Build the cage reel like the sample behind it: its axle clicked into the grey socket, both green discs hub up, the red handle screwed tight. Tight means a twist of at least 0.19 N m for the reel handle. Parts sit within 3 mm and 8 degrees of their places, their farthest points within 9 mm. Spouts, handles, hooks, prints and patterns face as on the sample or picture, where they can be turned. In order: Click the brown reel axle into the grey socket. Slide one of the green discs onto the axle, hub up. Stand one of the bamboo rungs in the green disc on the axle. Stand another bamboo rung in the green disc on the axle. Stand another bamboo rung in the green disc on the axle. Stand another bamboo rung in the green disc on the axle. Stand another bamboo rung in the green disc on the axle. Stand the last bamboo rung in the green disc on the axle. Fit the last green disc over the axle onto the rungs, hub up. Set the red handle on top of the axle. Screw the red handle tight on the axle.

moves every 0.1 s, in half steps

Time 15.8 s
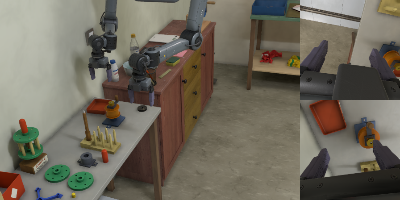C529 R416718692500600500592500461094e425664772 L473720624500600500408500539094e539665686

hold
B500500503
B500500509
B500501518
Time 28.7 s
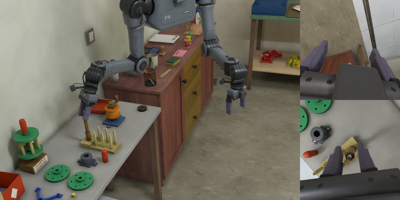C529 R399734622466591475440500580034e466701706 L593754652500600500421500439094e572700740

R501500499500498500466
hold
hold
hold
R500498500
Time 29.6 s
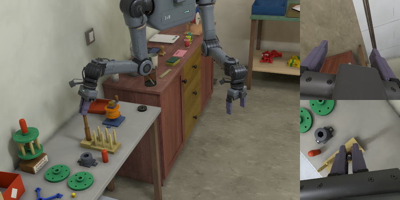C529 R399725621466590474439499579015e473703695 L593754652500600500421500439094e572700740

R506454442
R506482412
R503496404
R507500399
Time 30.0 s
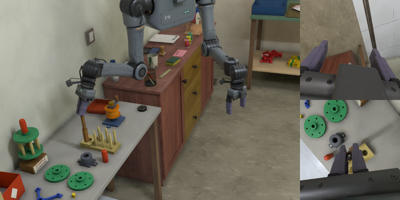C529 R400719607466591475439499580015e463703684 L593754652500600500421500439094e572700740

R510500402499500499500
R508502414
R504510440
R503516467
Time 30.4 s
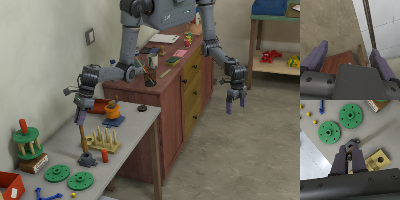C529 R402720586466591475440500580015e450700676 L593754651500600500421500439094e572700740

R503514489
hold
hold
hold
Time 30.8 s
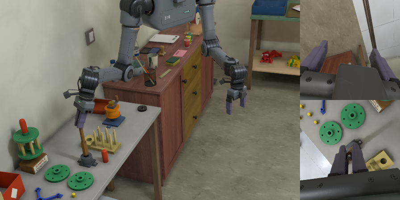C529 R402722584466591474439500580015e448700676 L593754652500600500421500439094e572700740

R500508497
R500518497
R499526499
R500532500
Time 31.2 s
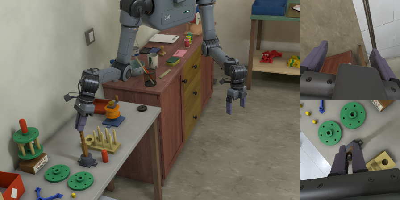C529 R402726584466591475439500580015e446699678 L593754652500600500421500439094e572700740

R501538501
R500540503
R502536504
R503526506
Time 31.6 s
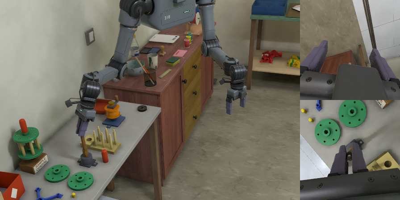C529 R402733584466591474439500580015e441698682 L593754651500600500421500439094e572700740

R506524506
hold
hold
hold
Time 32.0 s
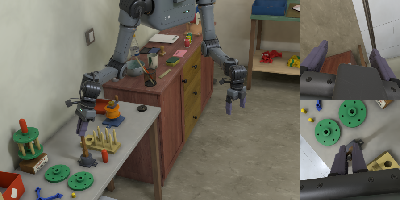C529 R402733584466590474440500580015e441698682 L592754651500600500421500439094e572700740

R503510503
R501498499
R500494497
hold
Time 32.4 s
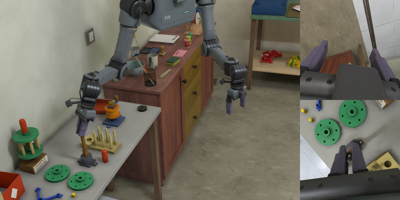C529 R402733584466591474439500580015e441698682 L593754652500600500421500439094e572700740

hold
hold
R499500499500500500500
hold
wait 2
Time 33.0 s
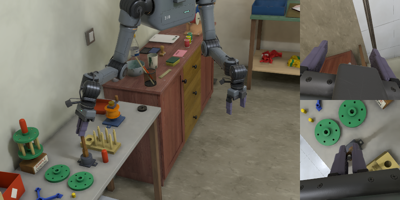C529 R402733584466591474439500580015e440698682 L593754652500600500421500439094e572700740

hold
hold
hold
hold
R499500499500500500523
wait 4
R500500500
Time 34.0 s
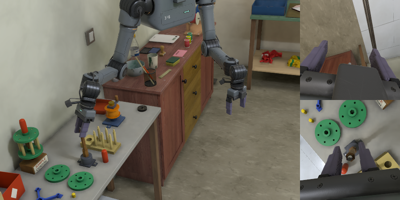C529 R402733584466591474440500580038e440698682 L593754651500600500421500439094e572700740

R499498499
R488486492
R478478477499504501511
R475486451499508504500
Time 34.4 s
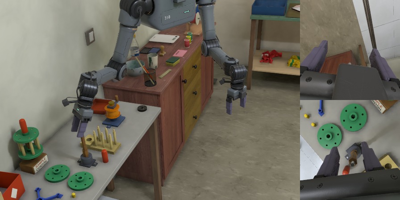C529 R399730580465590474441500581049e440698678 L593754652500600500421500439094e572700740

R478502433499508504500
R495524421496508504500
R513542419496508504500
R521552423497508506500
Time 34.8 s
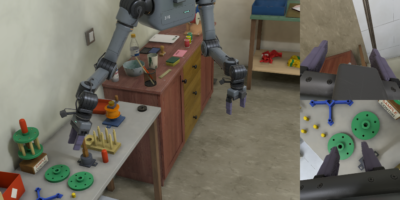C529 R398736563460588476446499584049e429690666 L593754652500600500421500439094e572700740

R519558427496510504500
R514572444494510506500
R509584464494508506500
R504588487496506504500
